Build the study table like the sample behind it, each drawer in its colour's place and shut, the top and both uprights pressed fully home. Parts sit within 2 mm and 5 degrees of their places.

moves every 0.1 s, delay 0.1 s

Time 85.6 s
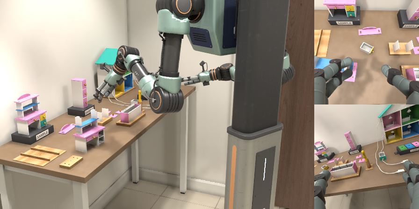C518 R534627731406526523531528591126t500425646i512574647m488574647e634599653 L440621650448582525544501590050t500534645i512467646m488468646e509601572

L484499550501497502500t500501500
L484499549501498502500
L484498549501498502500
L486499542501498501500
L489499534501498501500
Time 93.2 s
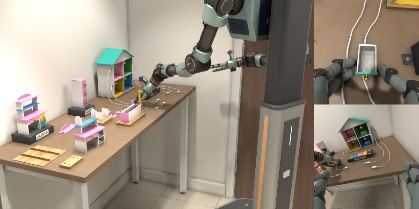C518 R583627807406526523530528591126t500425646i512574647m488574647e683599730 L475665764445580522537501593041t500529646i512472646m488470646e548593688

Lt500494500i500505500
Lt500494500i500505500m500505500
Lt500499500i500501500m500505500
Li500499500
Lt500495498i500504499m500502499
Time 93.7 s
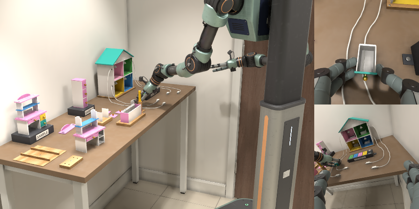C518 R583627807406526523530528591126t500425646i512574647m488574647e683599730 L475665764445580522537501593031t500523646i512476647m488473647e548593688

Lt500490497i500507498m500504499
Lt500486495i500510497m500507498
Lt500488496m500508498
Lm500509498
hold
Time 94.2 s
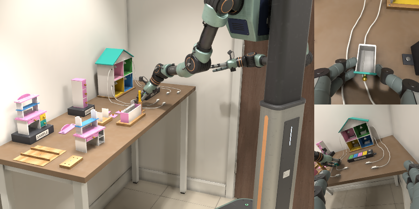C518 R583627808406526523530528591126t500425646i512574647m488574647e683599730 L475665764445580522537501593029t500521645i512476647m488473646e548593688

hold
L502494500
L505487501
L506480503t500491497i500508498m500507498
L506480502t500493498i500507498m500506499
L503487500
L500495499
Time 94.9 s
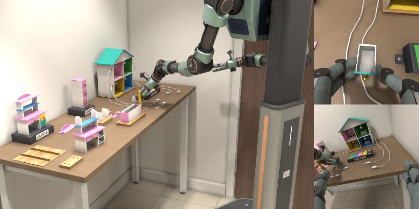C518 R583627808406526523530528591126t500425646i512574647m488574647e683599730 L477659765445580522537500593029t500521645i512476647m488474646e551594687

hold
hold
hold
hold
L501485499
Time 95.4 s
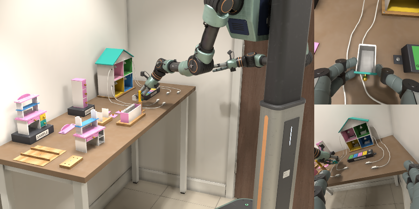C518 R583627808406526523530528591126t500425646i512574647m488574647e683599730 L477658765445580522537500593030t500522645i512476647m488474646e551594687

L501472499
L501461500
L501458499
L500460499
L500468499
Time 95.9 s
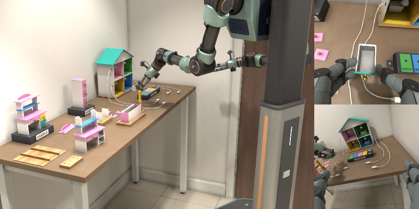C518 R583627808406526523530528591126t500425646i512574647m488574647e683599730 L477642765445580522537500593030t500522645i512476647m488474646e553595686

L500482499
L500493499
hold
hold
B501500503
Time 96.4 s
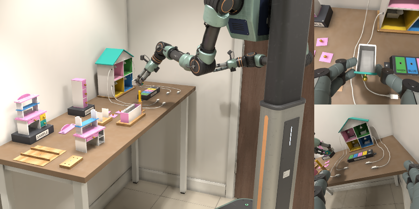C518 R583627808406526523530528591126t500425646i512574647m488574647e683599730 L477636765445580522537500593030t500522645i512476647m488474646e553595686

B505500511
B512500524
B518500537
B524500548
B529501559
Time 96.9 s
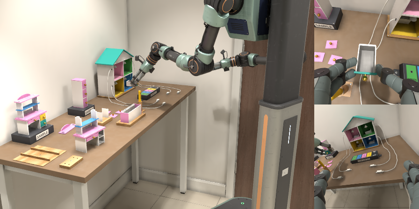C518 R570627808405526516523528593126t500425646i512574647m488574647e677599737 L468635758443580517530500596030t500522645i512476647m488474646e550595685

B533501567
L500500499 B535501573
B537502578
B538502580
B538502579
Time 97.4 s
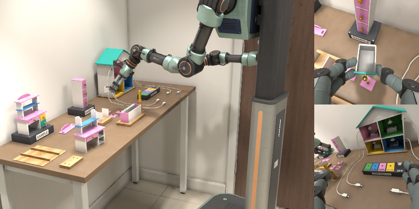C518 R526627804404526491498528596126t500425646i512574647m488574647e650599761 L440636729441580502504500600030t500522645i512476647m488474646e539595680

B537501578
B534502572
B532501567
B527501556
B522500547
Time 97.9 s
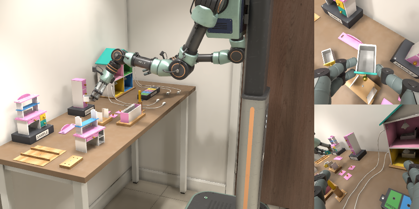C518 R484627788410526466474528592126t500425646i512574647m488574647e614599779 L420636693442581487478500598030t500522645i512476647m488474646e529595671

B517500535
B511500522
B505500510
hold
hold
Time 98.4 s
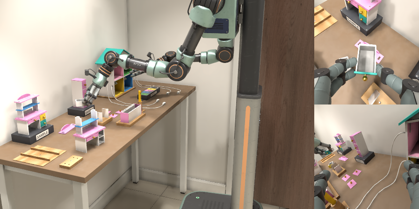C518 R470627779413526458465528589126t500425646i512574647m488574647e598599783 L416636679444581482469500595030t500522645i512476647m488474646e525595667

hold
hold
hold
hold
hold
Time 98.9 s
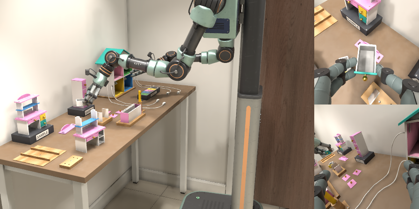C518 R471627780413526458465528589126t500425646i512574647m488574647e598599783 L416636680444580482470500595030t500522645i512476647m488474646e525595667

hold
hold
hold
L510491489500504499500
L521484478500508499500
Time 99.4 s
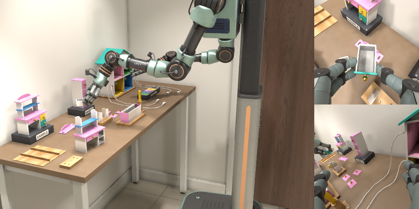C518 R471627780413526458465528589126t500425646i512574647m488574647e598599783 L416636680444581482470500595030t500522645i512476647m488474646e525595667

L533485468498510498500
L539492463496510497500t500491498i500508498m500507498
L541496460495509497500t500490497m500508498
L541498460494508497500t500489497i500509498m500509498
L540500461494508497500
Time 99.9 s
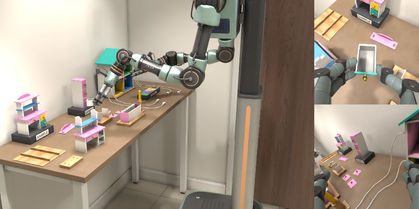C518 R471627779413526458465528589126t500425646i512574647m488574647e597599783 L436630660444582487488508599029t500522646i512476647m488474646e543601645

L539500461494508496500
L541500459494508496500t500491497i500508498m500507498
L541499460494508497500t500492497i500507498m500506498
L539500461494508497500
L536500464495508497500t500492498
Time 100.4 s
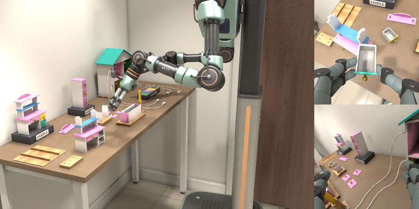C518 R471627779413526458465528589126t500425646i512574647m488574647e597599783 L455631641447583486502518598030t500522646i512476647m488474646e555595618

L531503468496509497500
L524506472498509497500
L520509474499508498500
L512515477502510499500
L502527481506514499500
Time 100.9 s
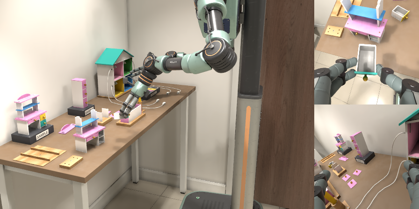C518 R471627779413526458465528589126t500425646i512574647m488574647e597599783 L468635624448585492520521596030t500522646i512477647m488474646e554558579

L490534486508515500500
L482534493510513501500
L478531499510511502500t500490497i500508498m500507499
L478530502510510503500t500488496i500509498m500508498
L479530503509510504500
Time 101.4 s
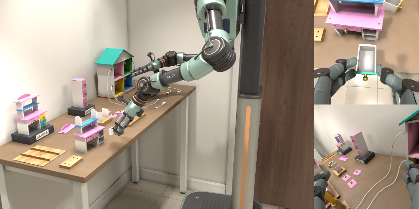C518 R471627779413526458465528590126t500425646i512574647m488574647e597599783 L460651621448584516540508591030t500522646i512477647m488474646e555564582

L481527503507508503500t500489496
L484524504
L491517505501502501500
Lt500493498i500507498m500506499
L501500501
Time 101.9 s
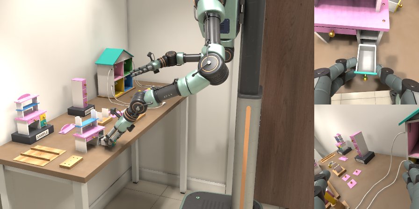C518 R470627779413526458465528590126t500425646i512574647m488574647e597599783 L452664623447580527548501588029t500522646i512476647m488474646e553580595

hold
hold
hold
hold
L501499501
hold
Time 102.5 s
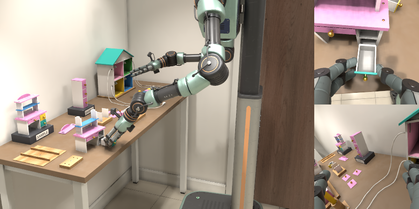C518 R471627779413526458465528590126t500425646i512574647m488574647e597599783 L452664623447581527548501588030t500522646i512477647m488474646e553580596

L501499501
hold
hold
L497498502501500501500
L494498503
L494498504501501501500
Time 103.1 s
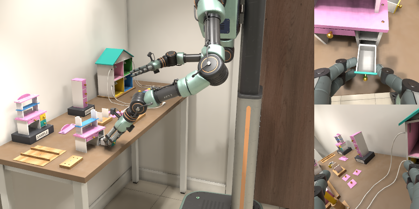C518 R471627779413526458465528590126t500425646i512574647m488574647e597599783 L451664624447580528548501588030t500522646i512477647m488474646e553581596

L496499503
L497499502500500500500
L497499502
hold
hold
